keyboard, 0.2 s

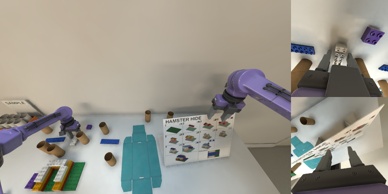R 346 406 298, 0 100 0, 97 0 -23, 51. L -494 693 341, 1 98 -21, 100 0 5, 51. Base. Camera 714, 0 68 74, 100 0 0

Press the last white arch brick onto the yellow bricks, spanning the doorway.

L> s1 x31
